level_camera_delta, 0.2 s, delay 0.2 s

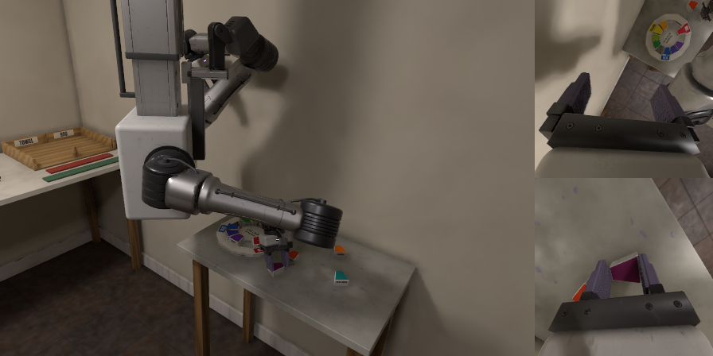R 72 718 938, 14 93 -33, -92 0 -40, 44. L -204 237 1391, 50 87 1, -29 18 -94, 94. Base. Camera 1534, 2 41 91, 100 -5 0

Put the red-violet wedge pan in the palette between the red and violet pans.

R495461507500494500490 L500500500 B500500500
